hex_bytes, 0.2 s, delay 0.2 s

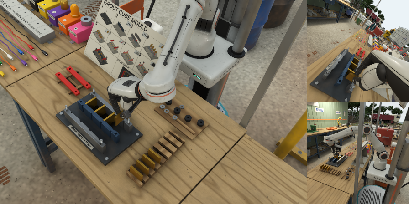R -58 859 662, -4 100 5, -72 -6 69, 0, tips 22 53 176, 24 77 178, 9 64 89, -14 60 79, -31 60 72. Base. Camera 1011, 6 77 64, 100 -7 0

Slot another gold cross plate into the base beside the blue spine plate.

80180083B7F980D822FFF800800800800800800800800800800800800800800800800800800
